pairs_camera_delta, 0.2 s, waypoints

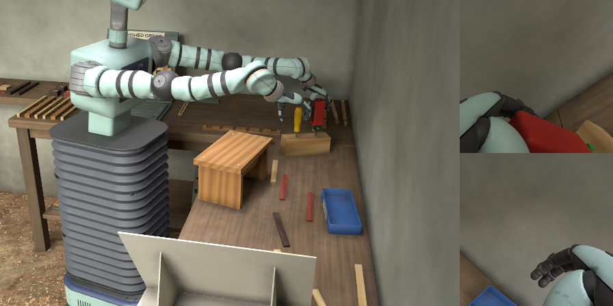R 193 -109 1601, 13 71 69, 99 -13 -5, 53, tips 13 7 105, 18 72 106, 4 72 105. L 357 -179 2132, -4 86 50, -98 7 -19, 64, tips 12 -1 104, 17 -77 105, 4 -78 105. Base. Camera 893, 2 -91 -41

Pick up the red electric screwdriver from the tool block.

R: position x=+0 y=+0 z=+0 grip=+1 thumb thumb_x=+0 thumb_y=+0 thumb_z=+0 middle middle_x=+0 middle_y=+1 middle_z=+0 | L: position x=+0 y=+0 z=+0 grip=-11 thumb thumb_x=+0 thumb_y=-6 thumb_z=+0 index index_x=+0 index_y=+5 index_z=+0 middle middle_x=+0 middle_y=+5 middle_z=+0 | base forward=+0 left=+0 turn_left=+0.0
